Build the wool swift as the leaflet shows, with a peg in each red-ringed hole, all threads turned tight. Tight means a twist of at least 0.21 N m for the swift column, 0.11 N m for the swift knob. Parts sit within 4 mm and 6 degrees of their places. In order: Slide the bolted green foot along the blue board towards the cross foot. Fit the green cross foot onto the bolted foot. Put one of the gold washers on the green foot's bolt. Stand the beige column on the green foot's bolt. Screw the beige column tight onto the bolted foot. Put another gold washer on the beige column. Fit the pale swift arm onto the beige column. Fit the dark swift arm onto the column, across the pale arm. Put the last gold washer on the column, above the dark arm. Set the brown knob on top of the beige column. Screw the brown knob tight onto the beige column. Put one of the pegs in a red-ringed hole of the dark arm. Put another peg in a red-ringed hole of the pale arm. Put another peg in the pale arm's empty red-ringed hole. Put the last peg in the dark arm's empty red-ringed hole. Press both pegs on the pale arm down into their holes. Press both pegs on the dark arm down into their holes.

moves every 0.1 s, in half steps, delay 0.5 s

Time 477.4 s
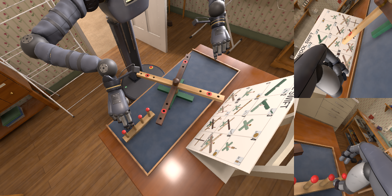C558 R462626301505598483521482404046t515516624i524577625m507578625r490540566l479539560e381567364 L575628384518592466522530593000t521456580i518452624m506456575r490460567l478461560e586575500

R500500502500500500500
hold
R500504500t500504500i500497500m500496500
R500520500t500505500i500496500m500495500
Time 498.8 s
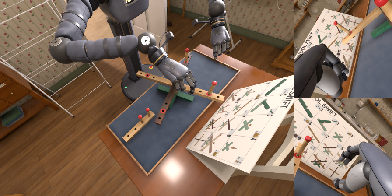C558 R521609325526592472566462435042t515519624i524576625m507575625r490540565l478540559e411569354 L575628384519592466522530593000t521456580i518452624m506456575r490460567l478461560e586576500

R412544474524516514500
R424556475524514512500
R440564479522512512500e488498506
R464558487518510508500e502502500
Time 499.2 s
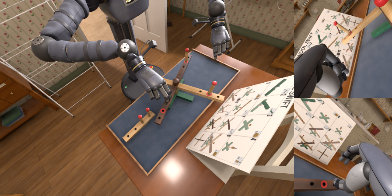C558 R499612319518594472559467426042t515519624i524576625m507575625r490540566l478539560e395567357 L575628384519592466522530593000t521456580i518452624m506456575r490460567l478461560e586576500

R484546494512508506500e510506496
R494526500
R500506500
hold
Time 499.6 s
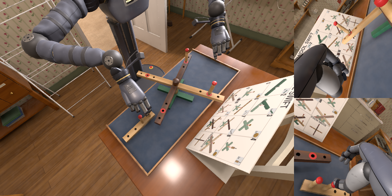C558 R479622314507599487552485416042t515519624i524576625m507575625r490540566l478539560e385566361 L575628384519592466522530593000t521456580i518452624m506456575r490460567l478461560e586576500

hold
R500520500t500504500i500496500m500495500
R500538500t500505500
R500542500i500496500
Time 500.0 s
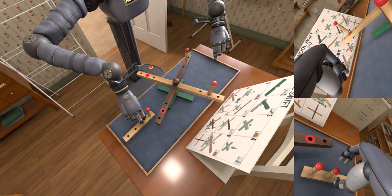C558 R474632312502600496548496412042t515519624i524576625m507575625r490540566l478539560e386566361 L575628384519592466522530593000t521456580i518452624m506456575r490460567l478461560e586575500

R500534498t500504499m500498499r500501499l501500499
R500530500t500501500m500499500r500501500l501500500
R500526502t500503500i500499500m500498500r500500499l500500499
R500526500t500499500m500501500r500500501l500501500
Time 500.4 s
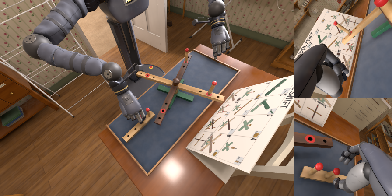C558 R474634312502600496548495412040t515519624i524575625m507574625r490540566l478539560e387567361 L575628384519592466522530593000t521456580i518452624m506456575r490460567l478461560e586575500

R500524500m500501500
R500516500t500498500l500500501
hold
hold
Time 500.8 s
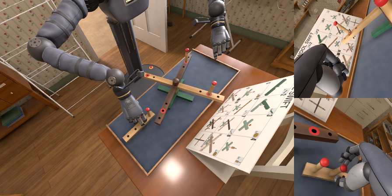C558 R474642312502600496548496412031t515525624i524571625m507570625r490540566l479539559e388570360 L575628384519592466522530593000t521456580i518452624m506456575r490460567l478461560e586575500

Rr500500499
hold
hold
Rt500504500i500496500m500495500
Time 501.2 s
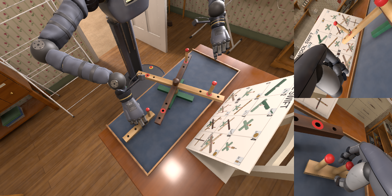C558 R474647312502600496548496412031t515524624i524570625m507570625r490540567l479539560e389572360 L575628384519592466522530593000t521456580i518452624m506456575r490460567l478461560e586575500

hold
Rt500504500i500496500m500495500
Rt500503500i500496500m500495500
Rt500503500i500496500m500495500
Rt500503500i500496500m500495500
Rt500503500i500495500m500495500
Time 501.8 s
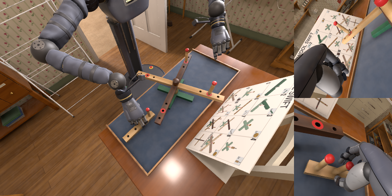C558 R474647312502600496548495412028t515525624i524568625m507568625r490540566l478539560e389572360 L575628384519592466522530593000t521456580i518452624m506456575r490460567l478461560e586575500

Rt500503500i500495500m500495500
Rt500504500i500495500m500495500
Rt500504500i500495500m500495500
Rt500499500i500495500m500500499
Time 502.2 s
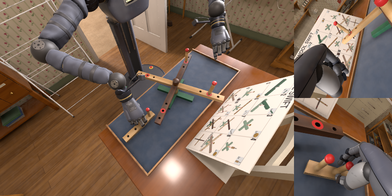C558 R474647312502600496548495412018t515529624i524563625m507562625r490540566l478539560e389572360 L575628384519592466522530593000t521456580i518452624m506456575r490460567l478461560e586575500

Rt500502500i500499500m499498499
Rt500507498i499499499m499496498r500500499l501500499
Rt501509498i499499499r500500497l501500497
Ri499497499
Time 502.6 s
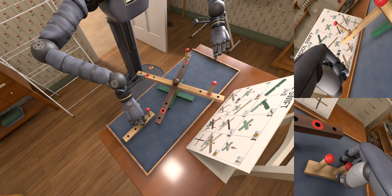C558 R474647312502600496548495412010t515532624i524557625m507557626r490540566l478539560e389572360 L575628384519592466522530593000t521456580i518452624m506456575r490460567l478461560e586575500

Rt500507498r500500497l500500497
Rm500496499r500500497l500500497
Rr500500497
hold
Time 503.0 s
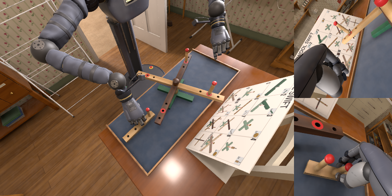C558 R474647312502600496548495412008t515533624i524556626m506555625r490540565l479539559e389572360 L575628384519592466522530593000t521456580i518452624m506456575r490460567l478461560e586575500

R500494500r500501498l500501499
R500486500
R500472502500500498500
R500458504498496498500i499496498r499501499l500501499
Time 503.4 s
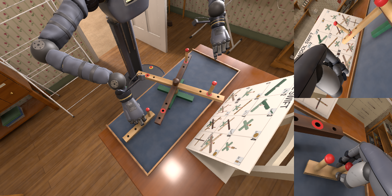C558 R474647312502600496548495412007t515533624i524556626m506555626r490540561l479539555e389572360 L575628384519592466522530593000t521456580i518452624m506456575r490460567l478461560e586575500

R500444512492488498500
R502432526484478496500t500507498
R505428544478468494500r500501499
R507434564474460494500
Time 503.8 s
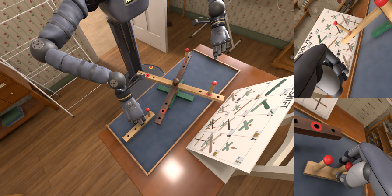C558 R474645312502600496548495412008t515533624i524556626m506555626r490541559l479540554e389571360 L575628384519592466522530593000t521456580i518452624m506456575r490460567l478461560e586575500

R509444580474454496500t500508498m500496498l501500499
R512456590478452498500t500509498i499495499m500495498
R514466594484450502500r500501499l500501499
R516474596490450506500r500501498l500501499
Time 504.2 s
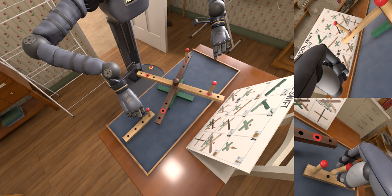C558 R475632316506599488558487419007t515533624i523556625m506555626r490542558l478541553e383568362 L575628384519592466522530593000t521456580i518452624m506456575r490460567l478461560e586575500

R516480596496450510500
R518486596504450512500
R518492590510450516500
R515496584516450518500e522492482
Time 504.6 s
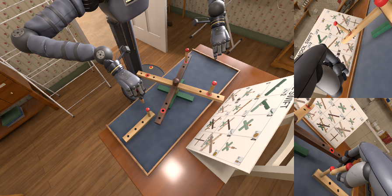C558 R477620333514595473581473447007t515533624i524556625m506555626r490542558l479541552e373563368 L575628384519592466522530593000t521456580i518452624m506456575r490460567l478461560e586575500

R515502576520454518500
R513504562520458518500
R511508546518464516500
R506508526514472510500
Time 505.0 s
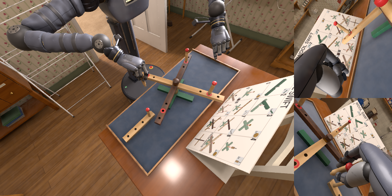C558 R480616354516596478596479482007t515533625i523556626m506555626r490543556l478542551e370561370 L575628384519592466522530593000t521456580i518452624m506456575r490460567l478461560e586575500

R504506512510482506500
hold
hold
hold
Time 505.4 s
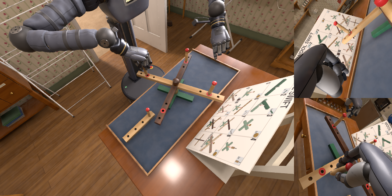C558 R483617370508600495599493513007t515533625i523556626m506555626r490543556l478542551e376560366 L575628384519592466522530593000t521456580i518452624m506456575r490460567l478461560e586575500

R500510500498500502500
R500518500496500504500
R502520500496500504500
R502518502496500502500
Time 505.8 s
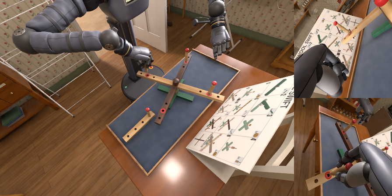C558 R484618372505600501597495523007t515533625i523556626m506555626r490543556l478542551e380561364 L575628384519592466522530593000t521456580i518452624m506456575r490460567l478461560e586575500

R500514502
R500510500
R500510500
R500512500
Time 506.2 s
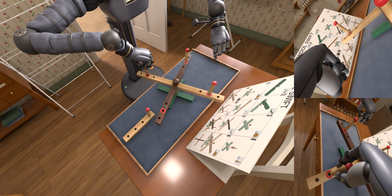C558 R484620372503600500597497523007t515533625i523556626m506555626r490543556l478542551e381561363 L575628384519592466522530593000t521456580i518452624m506456575r490460567l478461560e586575500

R500508500
hold
hold
Rt500507498i500497499m500497499
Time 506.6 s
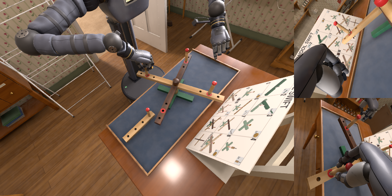C558 R484623372502600498597498523007t515533625i523556626m506555626r490543556l478542551e382562363 L575628384519592466522530593000t521456580i518452624m506456575r490460567l478461560e586575500

R500496500t500502499i500499499m500499499
R500490500t500499500i500501500m500501500
R500482500t500498500i499502500m500502500
R500468500t500497500i500503500m500503500
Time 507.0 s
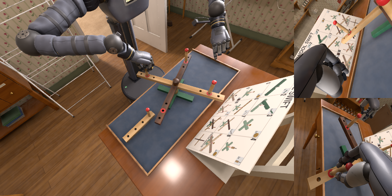C558 R484625372502600498597498523007t515533625i523556626m506555626r490543556l478542551e382563363 L575628384519592466522530593000t521456580i518452624m506456575r490460567l478461560e586575500

R500454500t500496500i500504500m500504500
R500448500t500490500i500513500m500514500r500498503l500498503
R498450498498504498500t500487500i500516500m500517500r500497504l500499503
R498466484492516492500t500492500m500513499r500498506l500498505
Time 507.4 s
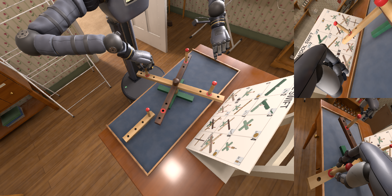C558 R484623372502600498597498523010t515532625i524557626m507556626r490543556l478542551e382563363 L575628384519592466522530593000t521456580i518452624m506456575r490460567l478461560e586575500

R497482464486530484500l500500503
R495492444484540480500l500500503
R495498426482546478500r500500502
R496506412486548480500r500500502
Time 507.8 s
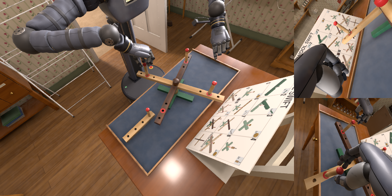C558 R484614372503600498597498523027t515524625i524566626m507566626r490542558l478541553e381561363 L575628384519592466522530593000t521456580i518452624m506456575r490460567l478461560e586575500

R498512402492548484500r500500502l501500501
R498520400500548488500r500500502
R498528402506548494500
R498538404514546500500r500500501l500499501e538506475
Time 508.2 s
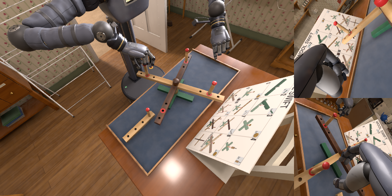C558 R483610362512598486599488500042t515518625i524575626m507575625r490540563l478540557e375559367 L575628384519592466522530593000t521456580i518452624m506456575r490460567l478461560e586575500

R500548408522546504500e546508471
R501558424524542506500
R501568446524534508500
R501558468518524508500
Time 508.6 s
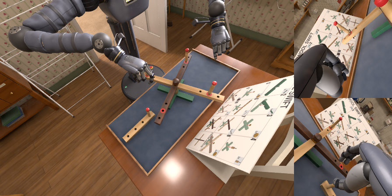C558 R483613341516596477591477465042t515518625i524575626m507575625r490540565l479540558e373561368 L575628384519592466522530593000t521456580i518452624m506456575r490460567l478461560e586575500

R500544484512516506500
R500524494
hold
R500500502500500500500
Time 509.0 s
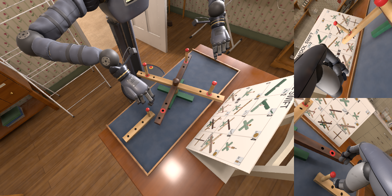C558 R483624324507599489575488435042t515518625i524575626m507575625r490540566l478539559e382563362 L575628384519592466522530593000t521456580i518452624m506456575r490460567l478461560e586575500

hold
R500502500t500505500i500495500m500496500
R500518500m500495500
R500536502t500502500i500499500m500499500
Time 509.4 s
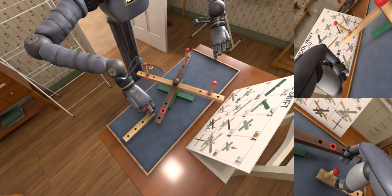C558 R483632320503600497569495428042t515518625i524575626m507575625r490540566l478539559e388566360 L575628384519592466522530593000t521456580i518452624m506456575r490460567l478461560e586575500

R500540502t500506499i500497500m500498500r500500499l501500499
R500536500t500501500i500499500r500500501l501500500
R500530500r500500501
R500528500l500500501
R500526500t500499500
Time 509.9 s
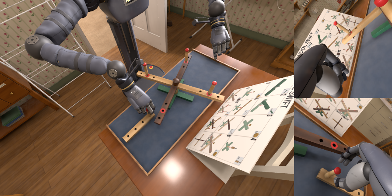C558 R483635321503600497569496428034t515522625i524571626m507572625r490540566l478539559e389567360 L575628384519592466522530593000t521456580i518452624m506456575r490460567l478461560e586575500

R500524500
R500514500
hold
hold
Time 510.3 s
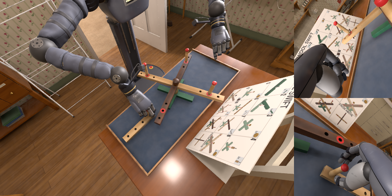C558 R483643321503600497569496428031t515524625i524570626m507570625r490540566l479539559e390570360 L575628384519592466522530593000t521456580i518452624m506456575r490460567l478461560e586575500

hold
Rt500506500i500494500m500495500
hold
Rt500505500i500494500m500495500
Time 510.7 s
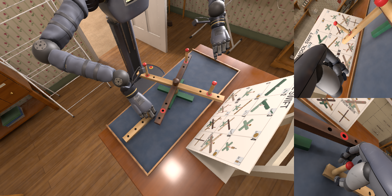C558 R483647321503600497569495428032t515523625i524570626m507570625r490540567l479539560e391572360 L575628384519592466522530593000t521456580i518452624m506456575r490460567l478461560e586575500

Rt500505500i500494500m500495500
Rt500504500i500494500m500495500
Rt500505500i500494500m500495500
Rt500505500i500494500m500495500
Rt500505500i500494500m500495500
Rt500501500i500496500m500499500
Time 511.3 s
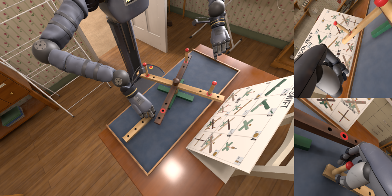C558 R483647321503600497569495428021t515529625i524564626m507565625r490540567l479539560e391572360 L575628384519592466522530593000t521456580i518452624m506456575r490460567l478461560e586575500

Rt501506498i499497499m500498499r500500499l500500499
Rt501511496i499496497m499496497r500500497l500500497
Ri499497498l501500497
Rt501511497i499495498m500495498r500500497
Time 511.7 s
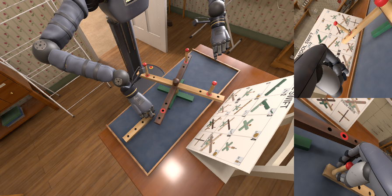C558 R483647321503600497569495428010t515534625i524557626m507560625r490540567l479539560e391572360 L575628384519592466522530593000t521456580i518452624m506456575r490460567l478461560e586575500

Rt501509498r500500497l501501498
Ri498494498m500494498r500500497l500500498
hold
Rr500500497l500500498
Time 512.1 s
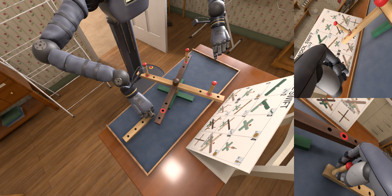C558 R483647321503600497569495428006t515535624i524555625m506559625r490540565l479539558e391572360 L575628384519592466522530593000t521456580i518452624m506456575r490460567l478461560e586575500

R500496500
R500488500
R500474500i499495499r500501498l500501498
R500462500e496480498
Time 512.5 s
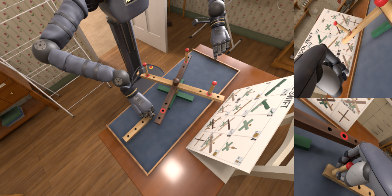C558 R483647321503600497569495428006t515535625i524555625m507559625r490540562l479540555e391572360 L575628384519592466522530593000t521456580i518452624m506456575r490460567l478461560e586575500

R504448500500502500500
R508432500500506500500t500510497r499501499l500501499
R520422498502510500500
R536420493502514502500
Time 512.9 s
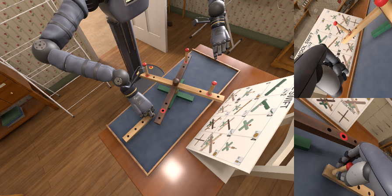C558 R483646321503600497569495428006t515535625i524555625m506558625r490540559l479540553e391572360 L575628384519592466522530593000t521456580i518452624m506456575r490460567l478461560e586575500

R552430491500518502500t501510497r500501499
R562448487500522500500
R560470487500522500500
R548488491500520500500e560496485
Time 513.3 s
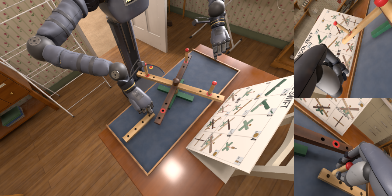C558 R484635320503600497567495426006t515535625i524555626m506558625r490541557l478541552e390567359 L575628384519592466522530593000t521456580i518452624m506456575r490460567l478461560e586575500

R530498495498514500500
R512500498498506500500
hold
hold
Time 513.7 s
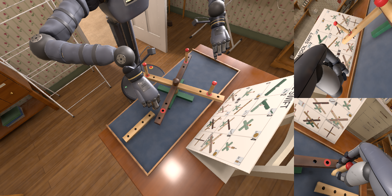C558 R494620318502600497557496418006t515535625i524554626m506558625r490542556l478542551e399565356 L575628384519592466522530593000t521456580i518452624m506456575r490460567l478461560e586575500

hold
R500508500502500498500
R500514498
R500516498502500498500
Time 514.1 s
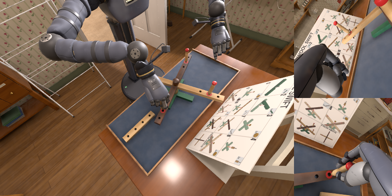C558 R501618317502600496548496412006t515535625i524554626m506558625r490542556l478542551e408565354 L576628384519592466522530593000t521456580i518452624m506456575r490460567l478461560e586575500

R502516500502500496500
R502514500
R500510500
R500510500
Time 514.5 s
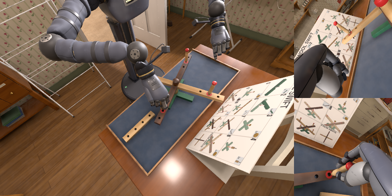C558 R501619317503600497548496412006t515535625i524554626m506558625r490542556l478542551e408565354 L575628384519592466522530593000t521456580i518452624m506456575r490460567l478461560e586575500

R500510500
R500508500
hold
hold
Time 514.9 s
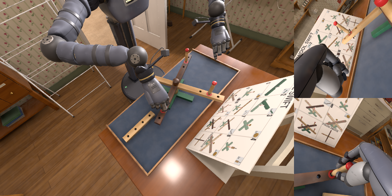C558 R501623317505600498548496412006t515535625i524554626m506558625r490542556l478542551e408567354 L575628384519592466522530593000t521456580i518452624m506456575r490460567l478461560e586575500

hold
R500498500t500505499i499498499m500497499
R500496500t500499500i500499500m500499500
R500490500t500499500i500502500m500502500
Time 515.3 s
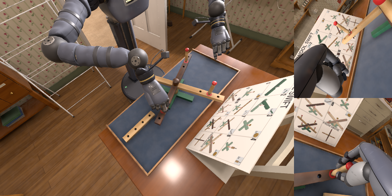C558 R501625317505600498548496412006t515535625i524554626m506558625r490542556l478542551e408567354 L575628384519592466522530593000t521456580i518452624m506456575r490460567l478461560e586575500

R500484500t500498500i500503500m500503500
R500476500t500497500i500504500m500504500
R498466500t500493500i500511500m500507500r500499502l500499501
R498456502t500486499i499515499m500515499r500497503l500500503
R500450502i500515499r500499506l500499503
